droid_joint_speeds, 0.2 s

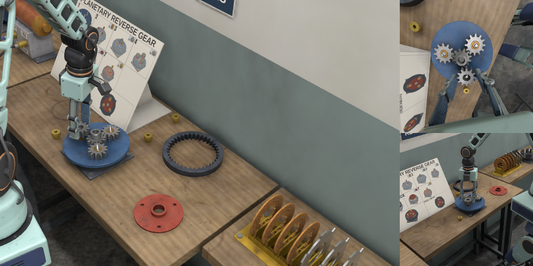R joints -44 23 -6 121 12 38 79, 329 276 95, -6 7 -100, -77 -64 0, 52. Torso joints 400. Base. Camera -28 -714 934, 48 61 -64, 82 -57 7

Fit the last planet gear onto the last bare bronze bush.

[0.01, 0.03, 0.00, 0.00, 0.01, -0.03, -0.01, 0.69, 0.000, 0.000, 0.000, 0.00]
